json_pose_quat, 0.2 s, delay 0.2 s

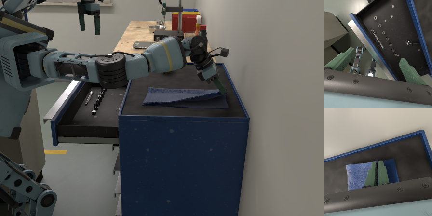R 576 -720 184, 46 -36 -81, -71 -69 -10, 4. L 426 -69 327, 0 0 -100, 0 -100 0, 110. Camera -463 -1467 654, 64 66 -40, 72 -69 1
{"right": {"position": [0.576, -0.720, 0.184], "rotation": [0.073, 0.871, -0.385, 0.297], "gripper": 0.004}, "left": {"position": [0.426, -0.069, 0.327], "rotation": [0.001, 1.000, 0.000, 0.000], "gripper": 0.110}}

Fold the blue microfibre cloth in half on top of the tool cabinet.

{"right": {"position": [0.568, -0.730, 0.158], "rotation": [0.074, 0.867, -0.391, 0.299], "gripper": 0.040}}
